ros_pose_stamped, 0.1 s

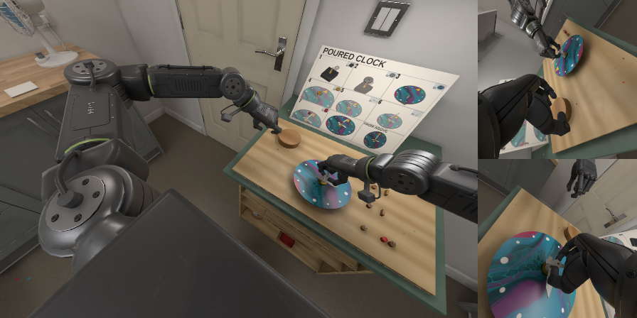R 476 -26 67, 4 4 -100, 38 92 5, 5, tips 15 26 90, 15 50 92, 6 37 54, -9 35 48, -18 35 44. L 493 204 121, 33 0 -95, -17 98 -6, 18, tips 14 -18 90, 14 -61 91, 5 -37 62, -8 -34 55, -18 -33 50. Base. Camera 113 45 503, 48 35 -80, 59 -81 0
right_pose: {position: {x: 0.4761, y: -0.0264, z: 0.0668}, orientation: {x: 0.194, y: 0.981, z: 0.024, w: 0.016}}
right_gripper: {position: 0.0045}
right_thumb: {thumb_x: 0.0146, thumb_y: 0.0264, thumb_z: 0.0900}
right_index: {index_x: 0.0155, index_y: 0.0496, index_z: 0.0915}
right_middle: {middle_x: 0.0056, middle_y: 0.0374, middle_z: 0.0540}
right_ring: {ring_x: -0.0085, ring_y: 0.0351, ring_z: 0.0480}
right_little: {little_x: -0.0184, little_y: 0.0348, little_z: 0.0439}
left_pose: {position: {x: 0.4928, y: 0.2039, z: 0.1208}, orientation: {x: -0.087, y: 0.982, z: -0.015, w: 0.164}}
left_gripper: {position: 0.0181}
left_thumb: {thumb_x: 0.0142, thumb_y: -0.0179, thumb_z: 0.0903}
left_index: {index_x: 0.0139, index_y: -0.0606, index_z: 0.0911}
left_middle: {middle_x: 0.0051, middle_y: -0.0367, middle_z: 0.0621}
left_ring: {ring_x: -0.0083, ring_y: -0.0339, ring_z: 0.0554}
left_little: {little_x: -0.0179, little_y: -0.0328, little_z: 0.0503}
base: {forward: 0.0000, left: 0.0000, turn_left: 0.000}

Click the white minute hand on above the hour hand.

right_pose: {position: {x: 0.4756, y: -0.0257, z: 0.0648}, orientation: {x: 0.194, y: 0.980, z: 0.039, w: 0.018}}
right_gripper: {position: 0.0000}
right_thumb: {thumb_x: 0.0154, thumb_y: 0.0295, thumb_z: 0.0885}
right_index: {index_x: 0.0161, index_y: 0.0457, index_z: 0.0896}
right_middle: {middle_x: 0.0056, middle_y: 0.0374, middle_z: 0.0539}
right_ring: {ring_x: -0.0088, ring_y: 0.0345, ring_z: 0.0485}
right_little: {little_x: -0.0182, little_y: 0.0348, little_z: 0.0439}
left_pose: {position: {x: 0.4928, y: 0.2036, z: 0.1208}, orientation: {x: -0.087, y: 0.982, z: -0.015, w: 0.164}}
left_gripper: {position: 0.0180}
left_thumb: {thumb_x: 0.0142, thumb_y: -0.0177, thumb_z: 0.0904}
left_index: {index_x: 0.0139, index_y: -0.0607, index_z: 0.0912}
left_middle: {middle_x: 0.0056, middle_y: -0.0367, middle_z: 0.0621}
left_ring: {ring_x: -0.0084, ring_y: -0.0333, ring_z: 0.0554}
left_little: {little_x: -0.0172, little_y: -0.0327, little_z: 0.0498}
base: {forward: 0.0000, left: 0.0001, turn_left: 0.000}
